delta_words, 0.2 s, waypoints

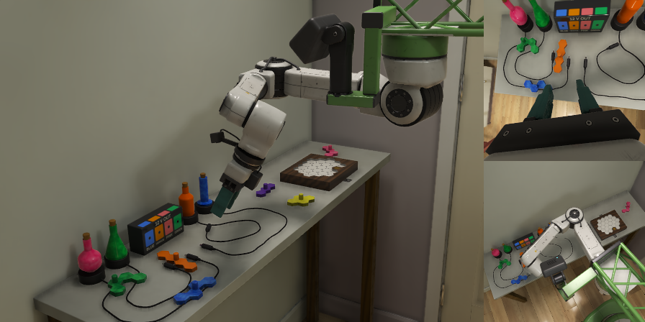R -64 528 1183, -45 88 10, 34 7 94, 46. Base. Camera 1484, -1 34 94, 100 4 0

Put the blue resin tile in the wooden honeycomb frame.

R left 18 down 32 near 41 ccw 4 tipright 3 B500500500
